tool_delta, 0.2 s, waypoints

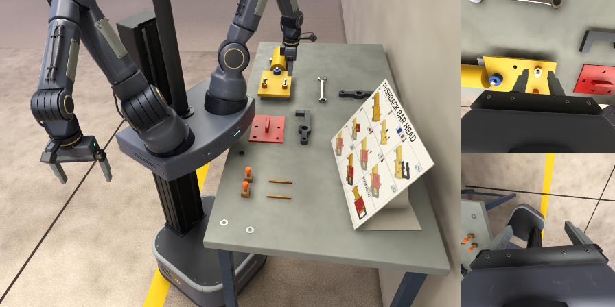R -422 637 674, 0 100 0, -100 0 0, 110. L 208 761 1413, 1 100 0, -18 0 -98, 40. Base. Camera 1712, -4 65 76, 100 7 0

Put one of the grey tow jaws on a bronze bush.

R500500500 L555495503500500500500 B500500500
